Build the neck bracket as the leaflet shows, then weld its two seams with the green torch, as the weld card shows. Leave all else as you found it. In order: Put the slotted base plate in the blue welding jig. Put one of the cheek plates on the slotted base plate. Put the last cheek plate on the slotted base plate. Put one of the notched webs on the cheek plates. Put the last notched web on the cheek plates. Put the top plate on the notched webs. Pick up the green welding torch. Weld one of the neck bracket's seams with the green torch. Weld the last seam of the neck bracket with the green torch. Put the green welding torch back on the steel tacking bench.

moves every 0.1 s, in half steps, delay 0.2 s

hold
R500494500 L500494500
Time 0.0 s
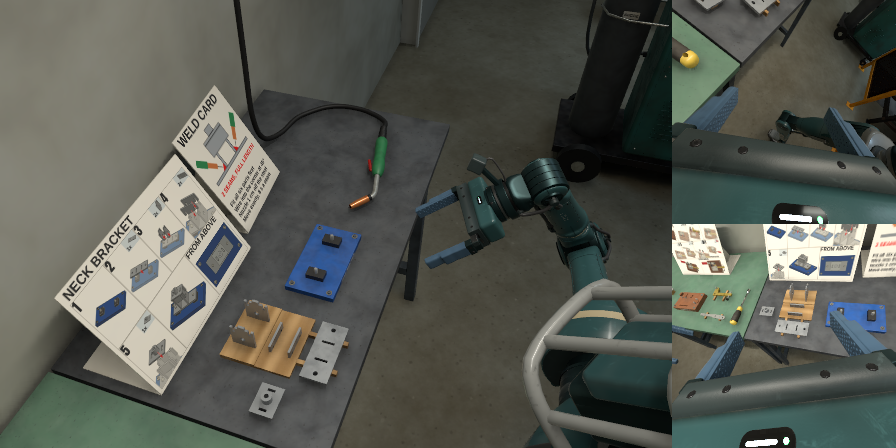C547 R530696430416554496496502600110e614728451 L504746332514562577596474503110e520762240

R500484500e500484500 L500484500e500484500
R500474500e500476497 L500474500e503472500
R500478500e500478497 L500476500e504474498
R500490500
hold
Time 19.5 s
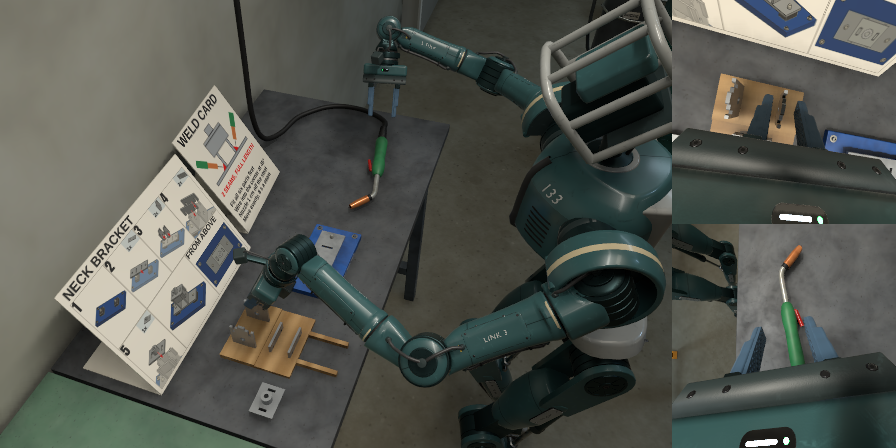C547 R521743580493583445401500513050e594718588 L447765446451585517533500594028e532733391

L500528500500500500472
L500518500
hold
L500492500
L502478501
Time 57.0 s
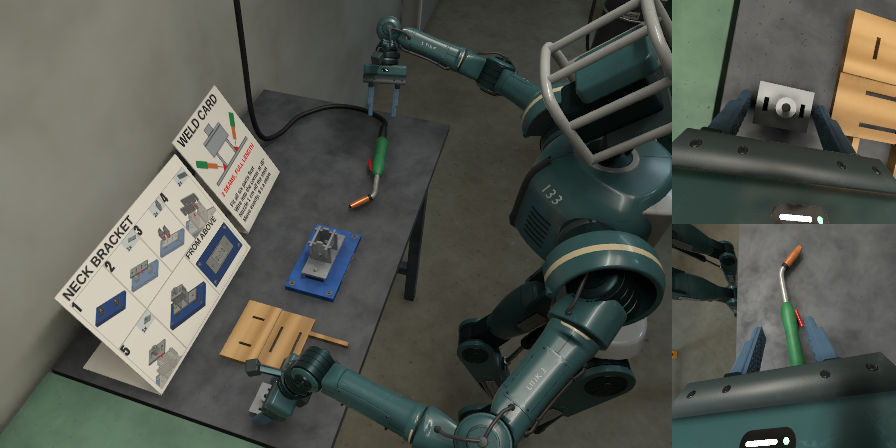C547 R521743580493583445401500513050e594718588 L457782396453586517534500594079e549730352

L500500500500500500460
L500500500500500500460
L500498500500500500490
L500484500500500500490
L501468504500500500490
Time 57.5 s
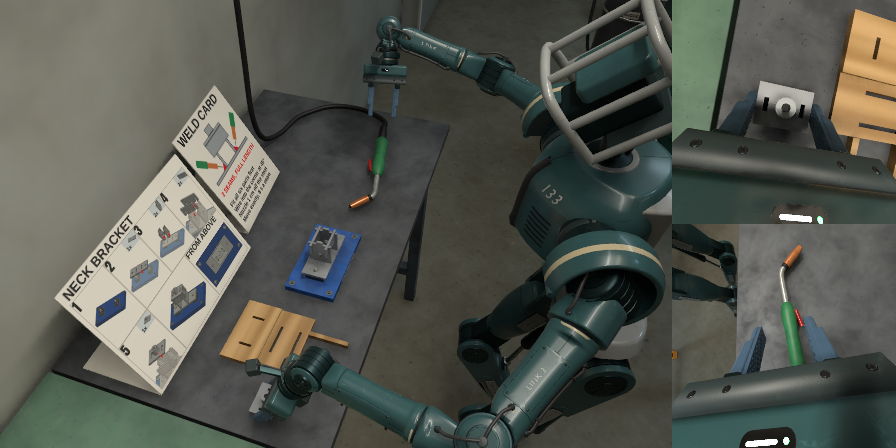C547 R521743580493583445401500513050e594718588 L457782396453586517534500594065e549730352

L504458516
L510458531
L517456553
L522454571
L524452579
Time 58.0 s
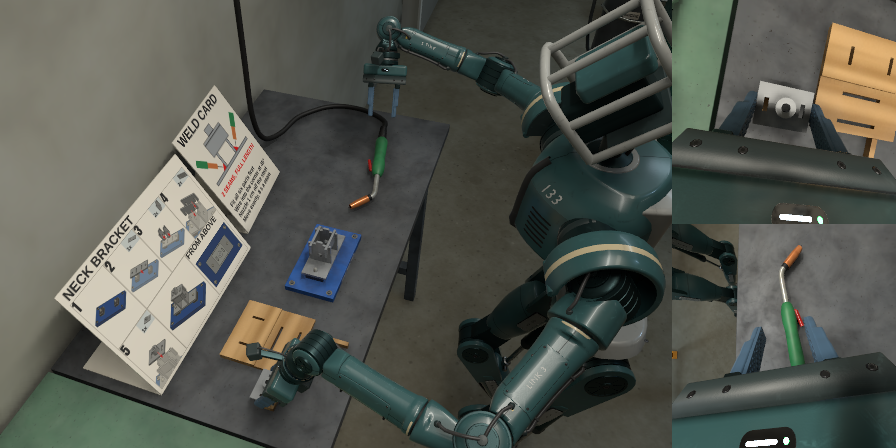C547 R521743580493583445401500513050e594718588 L459771403453586517533500594065e548727352

L525452583
L526452586
L524456589500500498500
L526464590
L527470592
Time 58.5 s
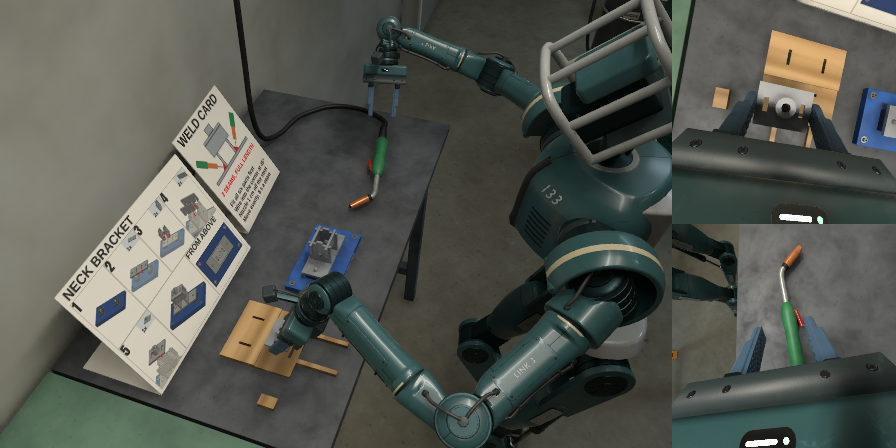C547 R521743580493583445401500513050e594718588 L466758426453587517533500594065e540726362

L527478594
L528484596
L528492598
L528498596
L528500596
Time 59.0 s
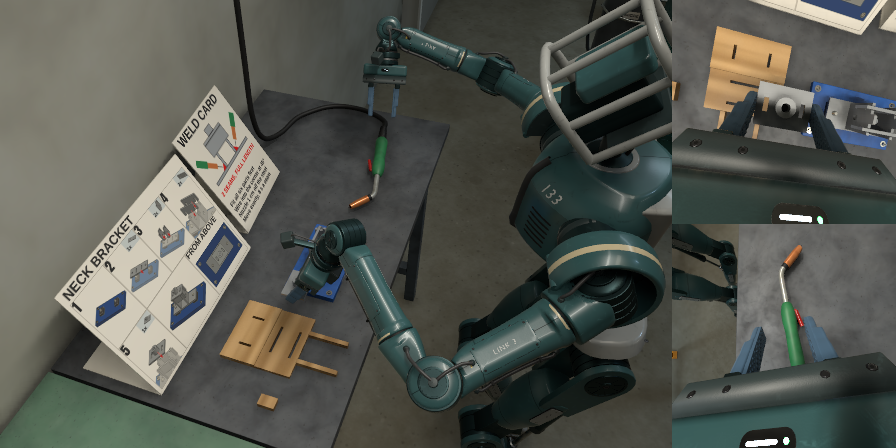C547 R521743580493583445401500513050e594718588 L473753452453587517533500594065e532725379

L528500596
L527502594500502498500
L527502592
L522502579
L517506562
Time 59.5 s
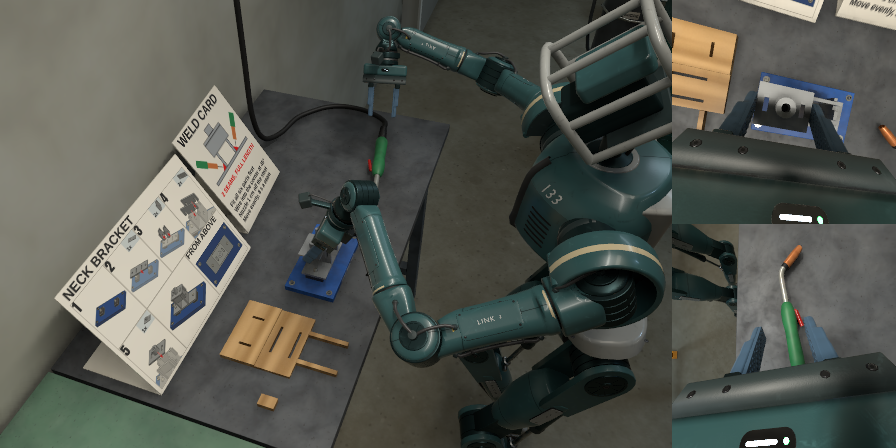C547 R521743580493583445401500513050e594718588 L480753479454587517534500594065e528725400

L512514538
L506520517
L503514505
L500504500
hold
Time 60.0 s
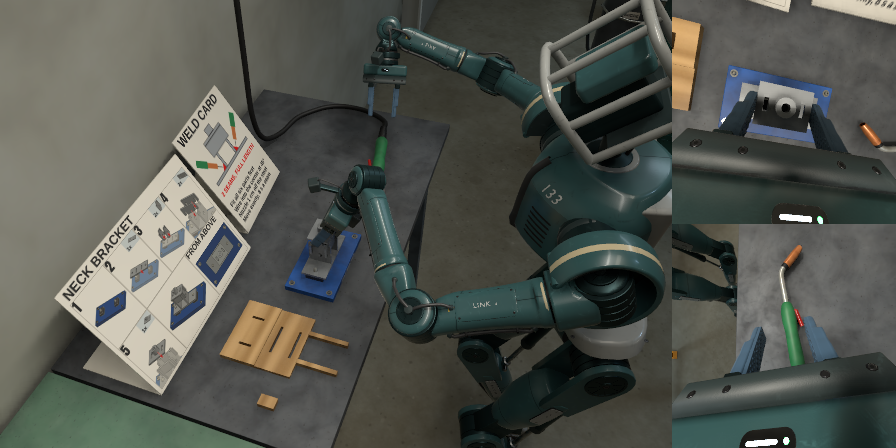C547 R521743580493583445401500513050e594718588 L483757488454587517534500594065e528726408

hold
L500506498500498502500
L498514499
L498514500
L500510500
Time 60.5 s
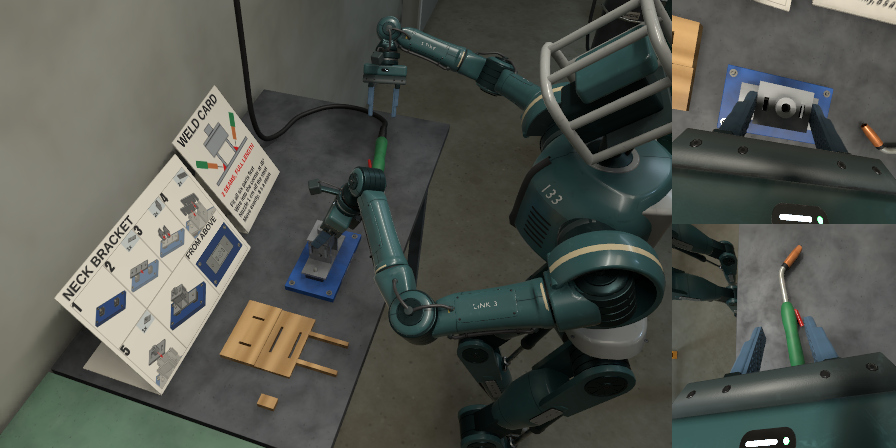C547 R521743580493583445401500513050e594718588 L483759488453587517533500594065e529727408

L500514500
L500520500
hold
L501522498500500498500
hold
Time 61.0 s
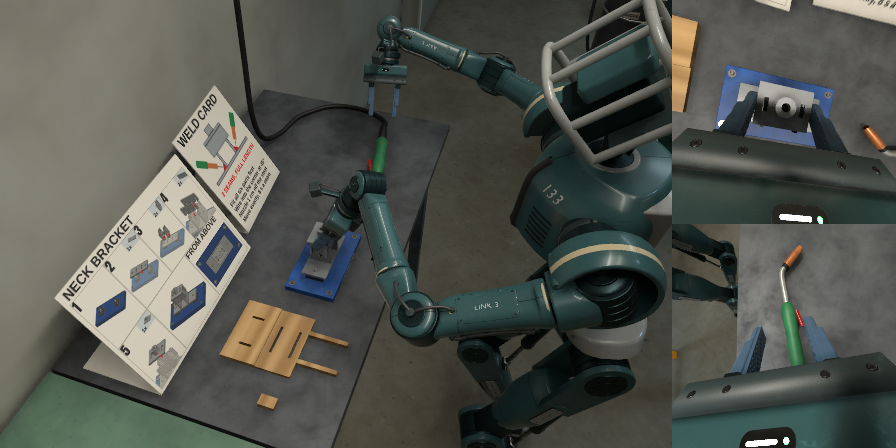C547 R522743580493583445401500513050e594718588 L483759488452586517533500594065e529727408

hold
L500510500
L500498500500500498500
L500490500500500500500
L498482500500500502500
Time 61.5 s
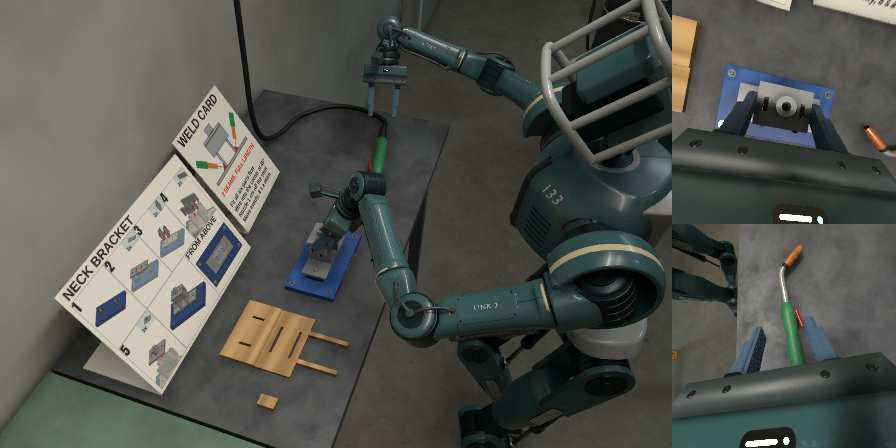C547 R521743580493583445401500513050e594718588 L483760488453586517533499594065e529727408

L500486502
hold
hold
hold
L500500500501500504500
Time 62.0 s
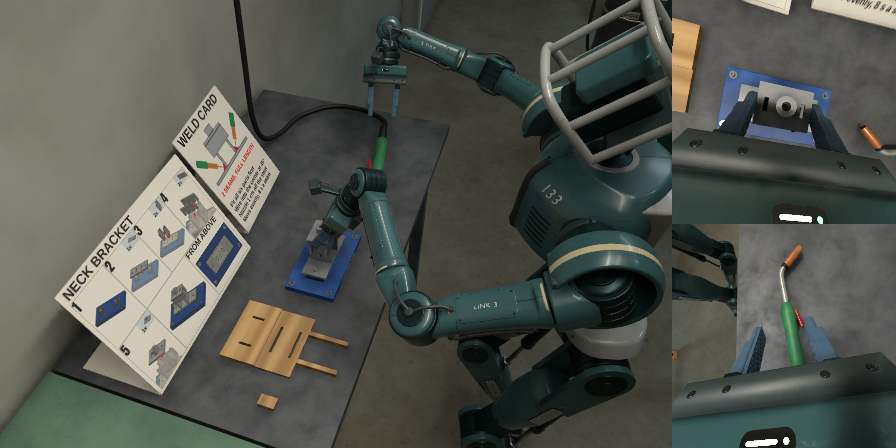C547 R521743580493583445401500513050e594718588 L483757488452586518533499594065e529726408

L500502500503500505500
L500504498503500505500
L501506498501500506500
L502506500501500506500
L500504500501500506500
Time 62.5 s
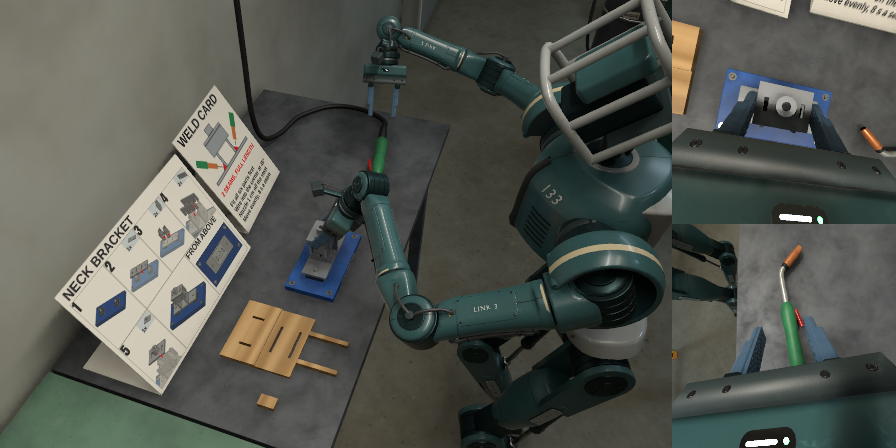C547 R521743580493583445401500513050e594718588 L483758488448583519533499594065e529728406

hold
hold
hold
L502500500
L501502498
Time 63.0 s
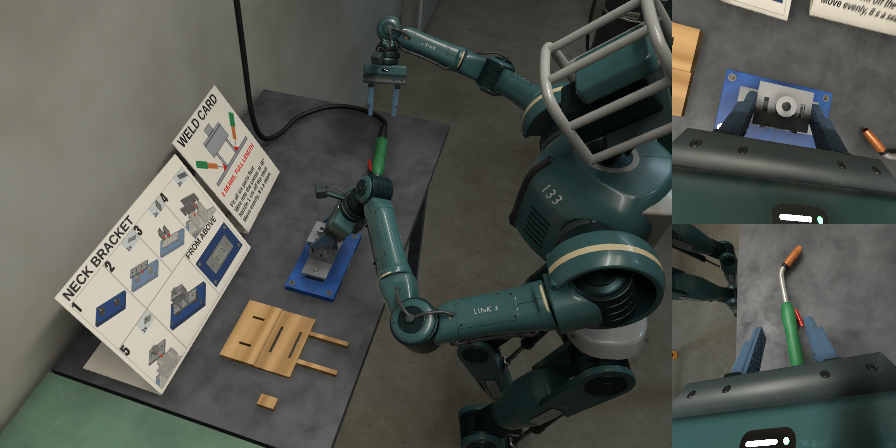C547 R521743580493583445401500513050e594718588 L483759488446582520533499594065e529728405

L501504498
L500504500
L500504500
L500506500
L500508500
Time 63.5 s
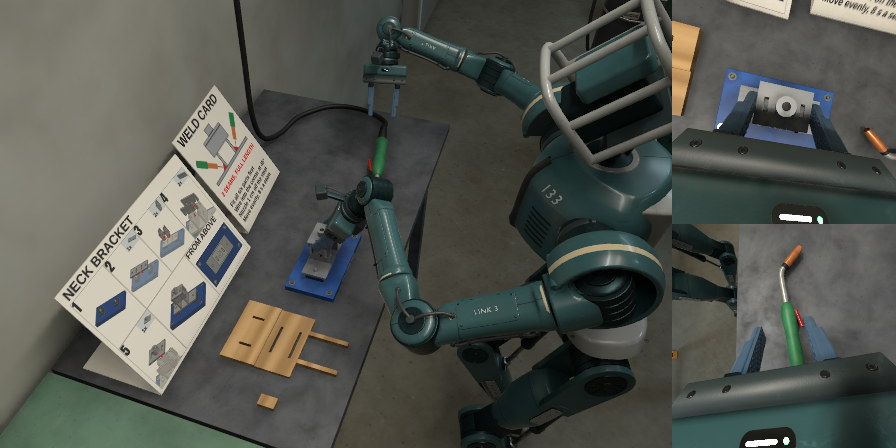C547 R521743580493583445401500513050e594718588 L483760488446582520534499594065e529729405

L500510500
L500508500
L500506500
hold
hold
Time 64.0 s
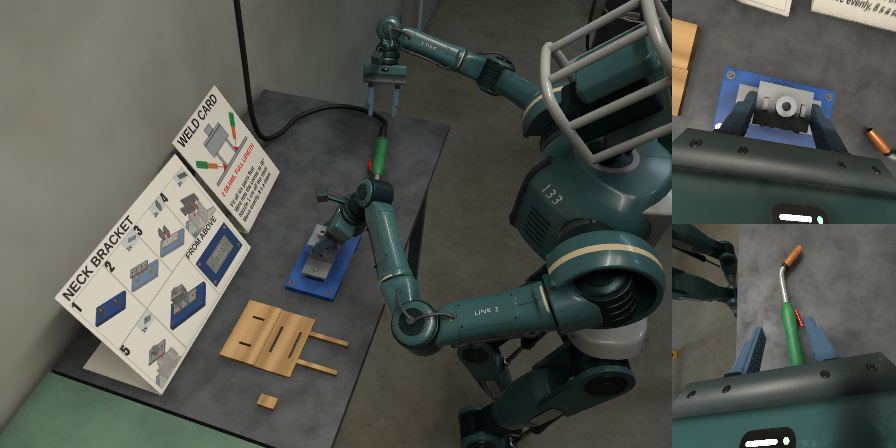C547 R521743580493583445401500513050e594718588 L483761488446582520533499594065e530730405

L500500500500500500500
hold
hold
hold
L500500500500500500514
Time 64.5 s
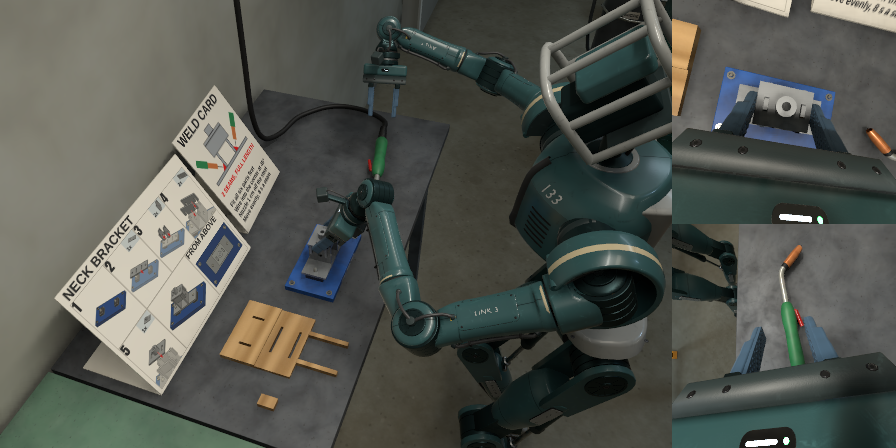C547 R521743580493583445401500513050e594718588 L483761488446582520533499594065e530730405

hold
hold
hold
R500506500498500500500 L500494500
R500520502496500499500e502498501 L500478500
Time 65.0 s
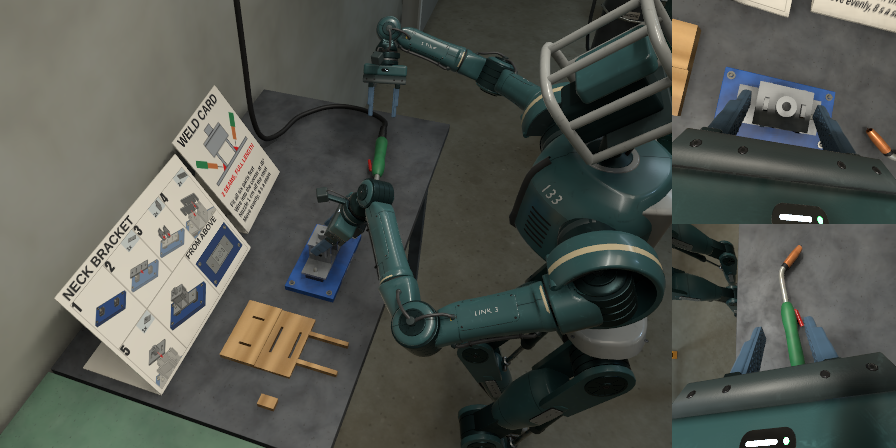C547 R521743580493583445401500513050e594718588 L483761488446582520533499594079e530730405

R500540506491500496500 L502454500
R500558510484500494500 L505428497
R500572510482502492500 L509416487
R500576510482502494500 L518414475
R500566508484500496500 L525428467
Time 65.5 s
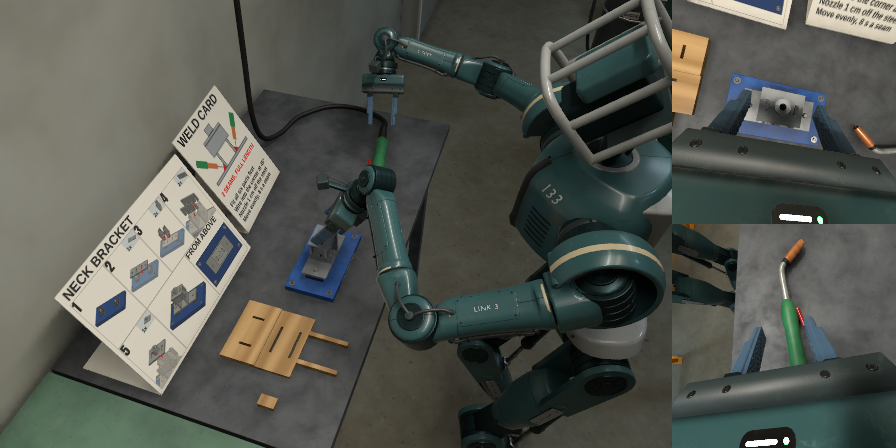C547 R521755582496577436401506513050e592721586 L484747486445581520533499594079e527723405

R501546506488500495500 L522448472
R501526504 L512470483
R499512502498500499500 L504488491
hold
R500500500
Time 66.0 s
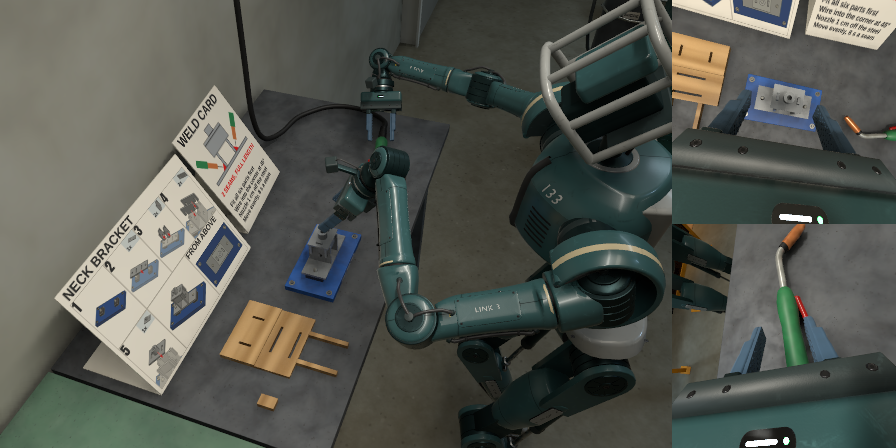C547 R522766583498570429401511513050e587725583 L488734481446581520533499594079e526718401

hold
R500504500
R500518500
R500530500
R500536500
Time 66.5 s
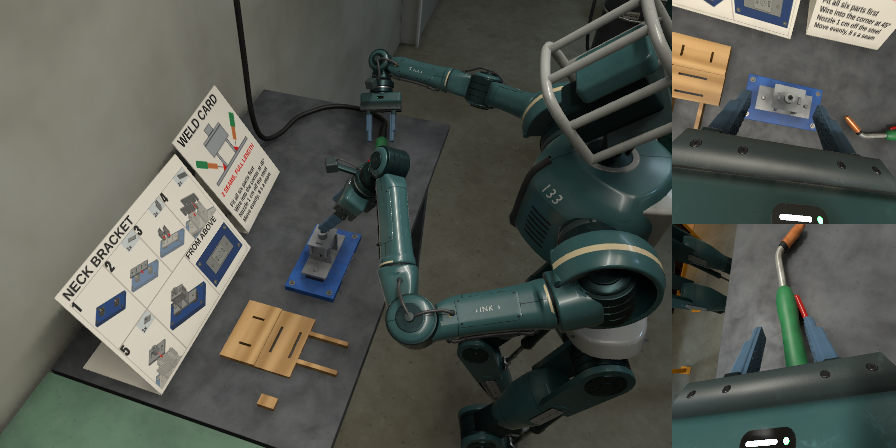C547 R522768583498570429401511513050e586726583 L488734480446582520533499594079e526718401

R500540500
R500540500
R500538500
R500532500
R500522500
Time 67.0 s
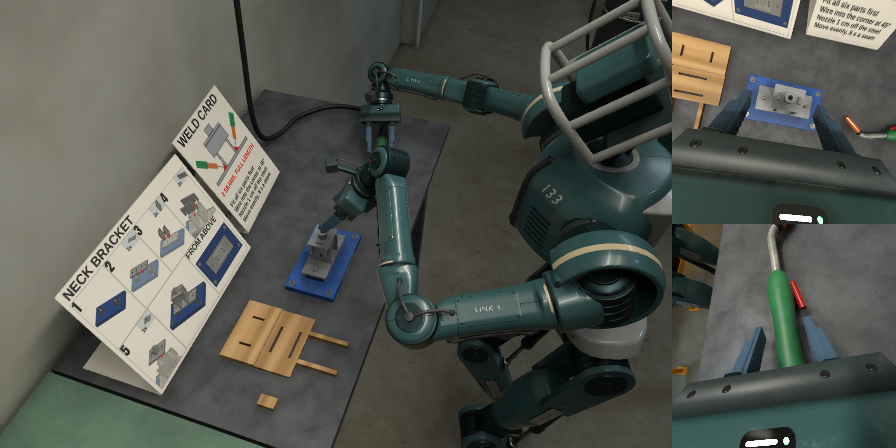C547 R522778583499570429401511513050e584729580 L488734480446582520533499594079e526718401

R500510500
hold
hold
R500506500502500500492
hold
